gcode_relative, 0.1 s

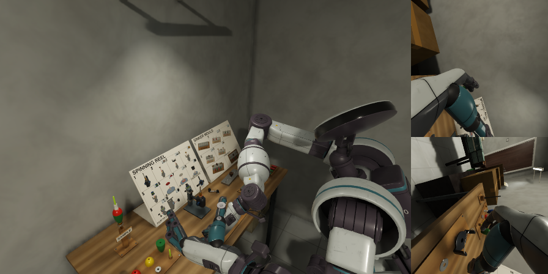R 560 330 78, 71 -2 -71, 2 100 -1, 59, tips 22 4 153, 22 112 155, 9 54 93. L 450 531 409, 68 -72 12, -72 -65 24, 119, tips 21 14 152, 30 -130 154, 6 -130 154. Base. Camera 170 866 817, 54 -73 -41, -81 -58 -3

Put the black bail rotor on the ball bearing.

T1 G91 G1 X0.2 Y0.4 Z-4.9 A0.0 B0.0 C-0.2 S59.2
